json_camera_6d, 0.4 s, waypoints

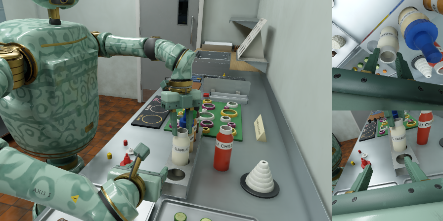R -43 147 616, 23 -8 97, 97 12 -22, 72. L 48 60 743, 3 98 22, 94 -11 32, 36. Base. Camera 1387, 2 -92 -39
{"right": {"position": [-0.043, 0.147, 0.616], "rotation": [0.103, -0.989, -0.107, 0.968, 0.124, -0.220], "gripper": 0.072}, "left": {"position": [0.048, 0.060, 0.743], "rotation": [-0.340, -0.195, 0.920, 0.940, -0.106, 0.325], "gripper": 0.036}, "base": [0.000, 0.000, 0.000]}

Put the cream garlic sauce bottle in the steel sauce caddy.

{"right": {"position": [-0.043, 0.147, 0.616], "rotation": [0.103, -0.989, -0.107, 0.968, 0.124, -0.220], "gripper": 0.072}, "left": {"position": [0.048, 0.061, 0.744], "rotation": [-0.340, -0.195, 0.920, 0.940, -0.106, 0.325], "gripper": 0.056}, "base": [0.000, 0.000, 0.000]}
